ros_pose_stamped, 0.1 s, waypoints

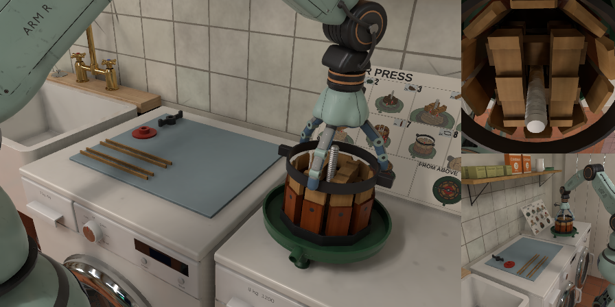R 478 -310 170, 1 0 -100, -51 -86 0, 142, tips 0 -92 140, 78 44 142, -79 45 141. Base. Camera -161 -502 523, 74 49 -46, 55 -83 1
pose: {position: {x: 0.4778, y: -0.3105, z: 0.1703}, orientation: {x: 0.964, y: -0.264, z: 0.004, w: 0.001}}
gripper: {position: 0.1421}
thumb: {thumb_x: 0.0000, thumb_y: -0.0922, thumb_z: 0.1399}
index: {index_x: 0.0777, index_y: 0.0436, index_z: 0.1417}
middle: {middle_x: -0.0788, middle_y: 0.0446, middle_z: 0.1410}
base: {forward: 0.0000, left: 0.0000, turn_left: 0.000}

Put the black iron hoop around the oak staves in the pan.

pose: {position: {x: 0.4780, y: -0.3106, z: 0.1667}, orientation: {x: 0.965, y: -0.262, z: 0.002, w: 0.000}}
thumb: {thumb_x: 0.0010, thumb_y: -0.0622, thumb_z: 0.1489}
index: {index_x: 0.0425, index_y: 0.0209, index_z: 0.1507}
middle: {middle_x: -0.0448, middle_y: 0.0216, middle_z: 0.1510}
base: {forward: 0.0000, left: 0.0003, turn_left: 0.000}
